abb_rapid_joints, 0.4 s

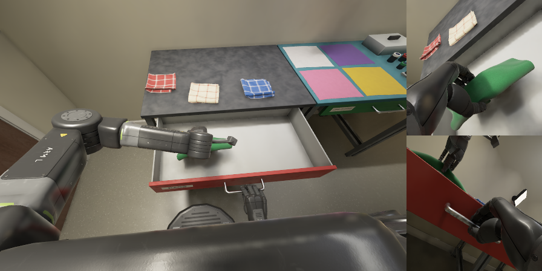R joints 6 47 -100 105 -86 -96 122, 210 -190 755, 77 0 -64, 64 1 77, 0, tips 15 40 124, 22 53 126, 4 52 125, -12 57 120, -28 55 108. L joints 70 13 -103 108 27 -88 103, 394 -32 842, 2 0 -100, -100 0 -2, 46, tips 17 -12 125, 20 -74 126, 4 -72 126, -12 -70 122, -28 -65 110. Torso joints 333. Base. Head -5 56. Camera 70 -8 1412, 54 -5 -84, -9 -100 0
T_ROB_R: MoveAbsJ [5.8,46.8,-100.2,105.3,-86.2,-95.6,121.6], vmax, fine, tool0;
T_ROB_R: g_MoveTo 0.0;
T_ROB_R: Set_thumb [15.4,40.2,123.5];
T_ROB_R: Set_index [21.5,52.9,125.7];
T_ROB_R: Set_middle [3.9,52.0,125.2];
T_ROB_R: Set_ring [-11.8,57.0,120.4];
T_ROB_R: Set_little [-27.8,55.4,108.4];
T_ROB_L: MoveAbsJ [69.9,13.5,-103.0,108.4,27.0,-88.2,103.3], vmax, fine, tool0;
T_ROB_L: g_MoveTo 45.6;
T_ROB_L: Set_thumb [17.0,-12.4,124.8];
T_ROB_L: Set_index [19.6,-74.0,126.0];
T_ROB_L: Set_middle [3.8,-71.9,125.7];
T_ROB_L: Set_ring [-12.2,-70.1,121.8];
T_ROB_L: Set_little [-27.9,-64.8,109.6];
Set_torso [333.1];
Set_base [0.0,0.0,0.0];
Set_head [-5.0,55.9];

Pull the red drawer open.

T_ROB_R: MoveAbsJ [5.7,46.8,-100.2,105.5,-86.4,-95.8,121.9], vmax, fine, tool0;
T_ROB_R: Set_thumb [18.3,71.2,107.5];
T_ROB_R: Set_index [19.5,35.9,117.7];
T_ROB_R: Set_middle [4.0,47.0,122.4];
T_ROB_R: Set_ring [-11.5,52.9,118.4];
T_ROB_R: Set_little [-27.3,52.2,107.6];
T_ROB_L: MoveAbsJ [69.3,13.2,-103.4,107.7,26.3,-87.6,103.6], vmax, fine, tool0;
T_ROB_L: g_MoveTo 31.0;
T_ROB_L: Set_thumb [19.3,-57.9,110.6];
T_ROB_L: Set_index [19.9,-48.1,118.4];
T_ROB_L: Set_middle [4.5,-57.0,120.7];
T_ROB_L: Set_ring [-11.9,-64.6,119.9];
T_ROB_L: Set_little [-27.7,-64.5,109.5];
Set_head [-4.8,55.9];
